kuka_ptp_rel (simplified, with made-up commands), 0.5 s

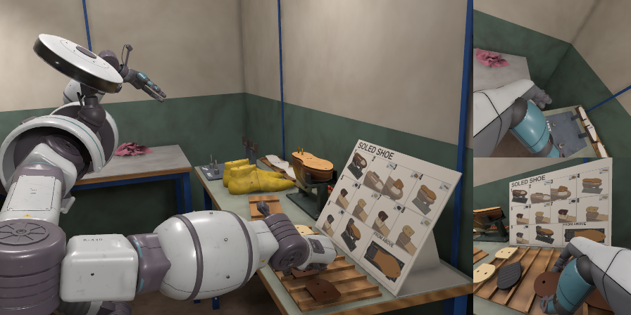R joints 82 85 -58 110 114 -34 14, 671 -365 28, -7 64 -76, 100 10 0, 34, tips 21 19 153, 21 94 154, 9 54 83. L joints -30 55 118 127 86 -92 106, 359 664 395, 77 -28 -58, -11 -94 31, 119, tips 21 14 152, 30 -130 154, 6 -130 154. Torso joints 294. Base. Camera 383 -1265 531, 15 96 -23, 98 -17 -6

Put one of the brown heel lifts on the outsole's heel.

R: PTP_REL {A1 8.27, A2 -3.47, A3 -2.52, A4 2.86, A5 -9.69, A6 -3.31, A7 13.45}
R: GRIP(20.1)
R: SET_middle({middle_x 0.0, middle_y 2.1, middle_z -3.8})
L: PTP_REL {A1 -0.01, A2 -0.01, A3 -0.08, A4 0.01, A5 -0.04, A6 0.05, A7 0.00}
